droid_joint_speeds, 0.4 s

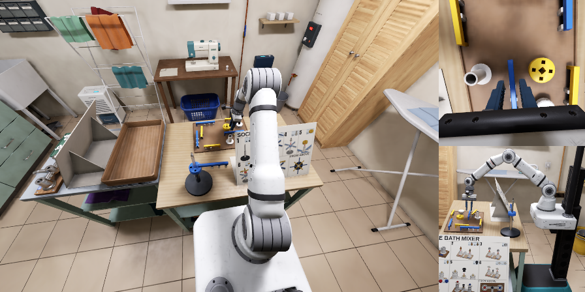R joints 9 50 83 16 50 72, 683 -50 84, 1 21 -98, 100 -3 0, 26. Torso joints 530. Base. Head -9 51. Camera -1 138 756, 62 -10 -78, -16 -99 0

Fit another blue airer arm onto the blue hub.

[-0.01, 0.01, 0.01, 0.01, -0.02, 0.00, 0.77, 0.000, 0.000, 0.000, 0.000, 0.00, 0.00]
